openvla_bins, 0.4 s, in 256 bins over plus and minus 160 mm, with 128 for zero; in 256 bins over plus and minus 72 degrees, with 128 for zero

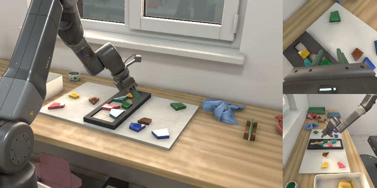R -17 12 1281, 47 70 54, 39 39 -84, 44. Base. Camera 605, 3 -91 -41

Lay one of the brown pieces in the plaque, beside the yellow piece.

146 152 79 126 176 150 103 128 128 128
